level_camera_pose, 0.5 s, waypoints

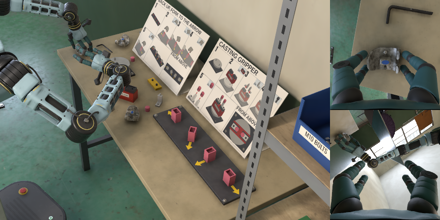R -303 1035 1562, -73 0 68, -59 -50 -64, 83, tips 19 -50 131, 19 49 131, -19 49 131, -19 -49 131. L -377 1209 1870, 14 98 15, 72 0 -69, 72, tips 19 43 131, 19 -45 131, -19 -45 131, -19 44 131. Base. Camera 2116, 2 65 76, 100 -3 0
R424759641427500568441450436083t500500500i500500500m500500500r500500500 L406802718514598515572500431072t500500500i500500500m500500500r500500500 B500500500

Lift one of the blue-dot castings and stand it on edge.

R424759641427500568441449437083 L406803718514598515571500430065t500497500i500504500m500506500r500495500
